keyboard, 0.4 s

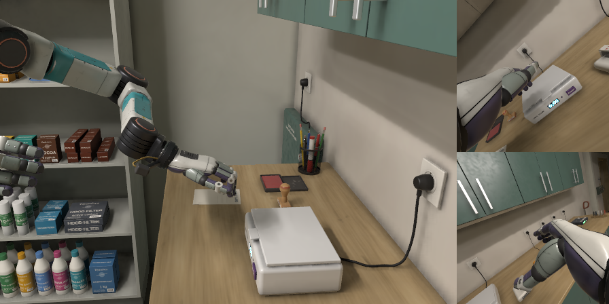R -255 190 487, 83 39 39, 51 -27 -82, 93, tips 15 -10 122, 21 103 119, 4 105 123, -13 105 119, -28 101 98. L -31 427 816, 35 94 -1, -94 35 0, 0, tips 64 -96 80, 23 -88 109, 5 -92 116, -13 -87 111, -33 -76 96. Camera 592, 0 35 94, 100 0 0

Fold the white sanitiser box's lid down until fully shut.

L> a25 r11 w4
